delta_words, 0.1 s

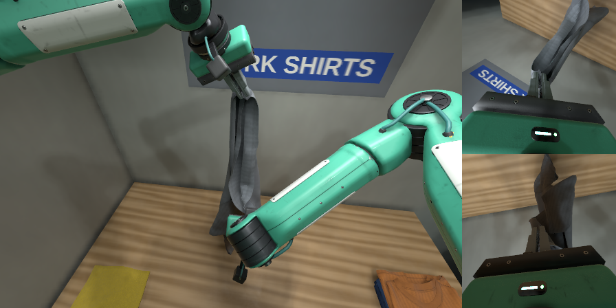R 55 519 315, 8 76 64, -99 0 12, 4. L 25 183 428, 44 82 37, -90 43 11, 4. Base. Head 3 40. Camera 1744, 0 65 76, 100 0 0

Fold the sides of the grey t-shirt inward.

R open 2 L right 0 tipaway 0 close 4 B500500500
